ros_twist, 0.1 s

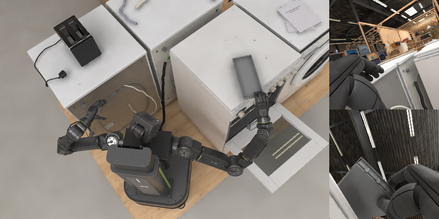R 317 -562 865, 97 22 -6, 4 11 99, 0, tips 14 40 100, 18 50 104, 3 50 104, -11 50 103, -23 55 92. L 179 236 835, 53 -51 -68, -76 6 -64, 81, tips 13 10 103, 18 -89 104, 3 -90 105, -11 -90 102, -24 -88 86. Camera -406 -348 2170, 41 17 -89, 14 -98 -12

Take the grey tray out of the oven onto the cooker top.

right_twist: {linear: {x: 0.018, y: 0.005, z: -0.056}, angular: {x: 0.02, y: 0.10, z: 0.00}}
right_gripper: {position: 0.000}
right_thumb: {thumb_x: 0.000, thumb_y: 0.000, thumb_z: 0.000}
right_index: {index_x: 0.000, index_y: 0.000, index_z: 0.000}
right_middle: {middle_x: 0.000, middle_y: 0.000, middle_z: 0.000}
right_ring: {ring_x: 0.000, ring_y: 0.000, ring_z: 0.000}
right_little: {little_x: 0.000, little_y: 0.000, little_z: 0.000}
left_twist: {linear: {x: 0.000, y: 0.000, z: 0.000}, angular: {x: 0.00, y: 0.00, z: 0.00}}
left_gripper: {position: 0.081}
left_thumb: {thumb_x: 0.000, thumb_y: 0.000, thumb_z: 0.000}
left_index: {index_x: 0.000, index_y: 0.000, index_z: 0.000}
left_middle: {middle_x: 0.000, middle_y: 0.000, middle_z: 0.000}
left_ring: {ring_x: 0.000, ring_y: 0.000, ring_z: 0.000}
left_little: {little_x: 0.000, little_y: 0.000, little_z: 0.000}
